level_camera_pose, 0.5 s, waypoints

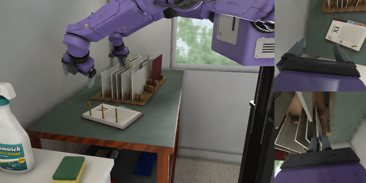R -90 304 1382, 16 88 44, -94 0 34, 15. L -223 228 811, -21 76 62, 87 44 -24, 94. Base. Camera 436, 0 34 94, 100 1 0
R477576595516588544406500534015 L444557453479576562587544476094 B500500500

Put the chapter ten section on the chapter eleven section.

R478576595516588544406500534000
